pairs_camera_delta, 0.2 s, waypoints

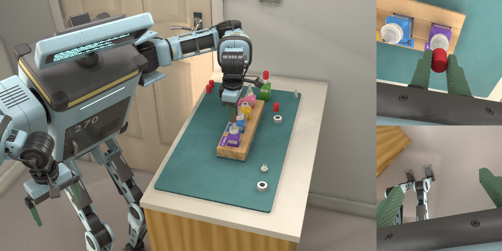R -352 226 1199, 7 80 60, -73 45 -51, 110. L 155 -34 1520, 7 79 61, -33 59 -74, 22. Base. Camera 1074, -6 -80 -60

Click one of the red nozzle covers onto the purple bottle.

R: position x=+0 y=+0 z=+0 rotation rx=+0.1 ry=+0.0 rz=+0.1 | L: position x=+1 y=+15 z=+11 rotation rx=-0.2 ry=+0.0 rz=-0.1 grip=-6
